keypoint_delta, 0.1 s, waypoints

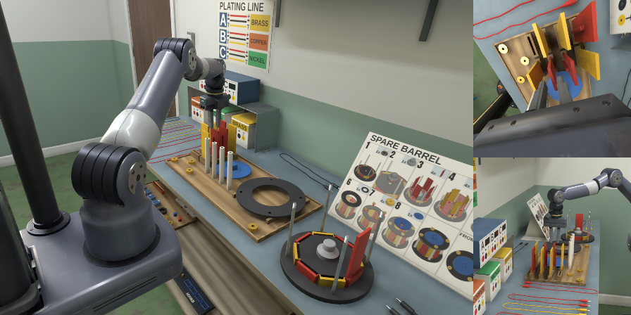R -74 424 1141, 0 100 1, 79 0 61, 22. Base. Camera 605, 2 45 89, 100 -4 0

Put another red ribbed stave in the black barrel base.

R502516500 B500501500
